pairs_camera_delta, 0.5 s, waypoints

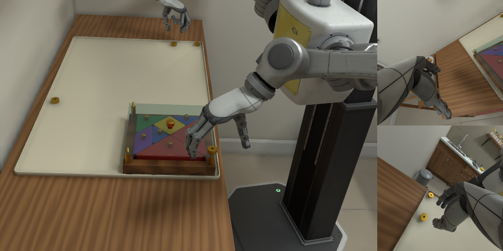R -55 -401 1836, -5 82 56, 100 6 0, 37, tips 14 24 134, 25 77 135, 7 78 135, -11 43 71. L 64 40 961, -6 82 57, 97 -8 23, 104, tips 9 10 133, 25 -112 135, 6 -113 135, -11 -113 131. Base. Camera 810, 6 -82 -57

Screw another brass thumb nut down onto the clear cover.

R: position x=-6 y=+27 z=+40 rotation rx=+0.4 ry=-0.9 rz=+0.0 grip=-1 thumb thumb_x=+0 thumb_y=+0 thumb_z=+0 index index_x=+0 index_y=+0 index_z=+0 middle middle_x=+0 middle_y=+0 middle_z=+0 ring ring_x=+0 ring_y=+0 ring_z=+0 | L: position x=+0 y=+0 z=+0 | base forward=+0 left=+0 turn_left=+0.0
